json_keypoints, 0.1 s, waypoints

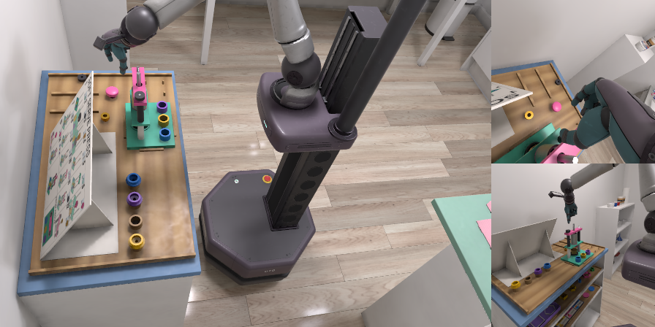R 581 -90 256, -1 -1 -100, 52 -85 0, 29, tips 15 17 125, 15 77 125, 6 44 74, -10 40 66, -22 40 59. Base. Camera 546 880 1116, -25 -55 -79, -97 19 17
{"arm": {"points": [581.9, -88.7, 376.4, 568.4, -68.8, 256.3, 593.9, -110.5, 256.5], "thumb": [14.7, 16.5, 124.6], "index": [15.1, 77.1, 125.3], "middle": [6.1, 43.7, 73.8], "ring": [-9.7, 40.4, 66.3], "little": [-21.5, 39.6, 59.3]}, "base": [0.0, 0.0, 0.000]}

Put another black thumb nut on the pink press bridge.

{"arm": {"points": [601.1, -120.8, 362.8, 586.1, -102.1, 242.7, 616.8, -140.2, 242.9], "thumb": [14.3, 14.9, 124.5], "index": [15.1, 76.9, 125.3], "middle": [6.6, 43.7, 73.6], "ring": [-9.7, 40.6, 66.0], "little": [-21.4, 39.6, 59.4]}, "base": [-0.3, 0.4, 0.000]}
